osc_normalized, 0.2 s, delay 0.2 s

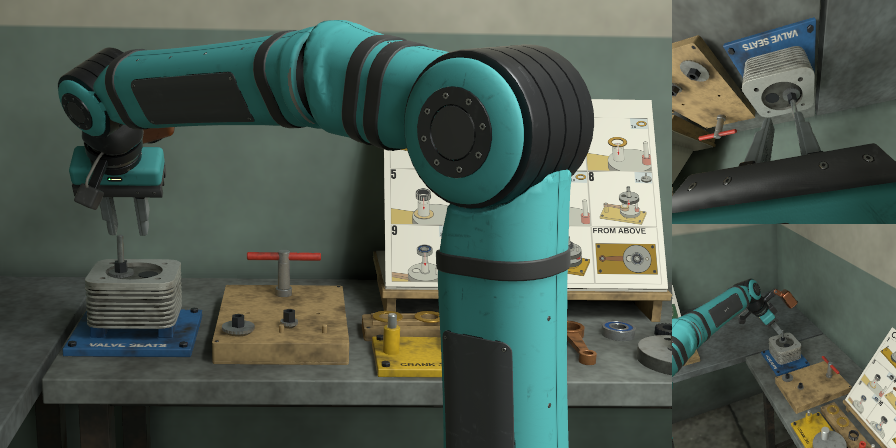R 719 162 1011, 48 -21 -85, 41 91 0, 30. Camera -537 466 1354, 87 -42 -26, -43 -90 2

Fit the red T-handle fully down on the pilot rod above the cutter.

[-0.033, -0.289, -0.027, -0.006, -0.006, 0.002, 0.34]
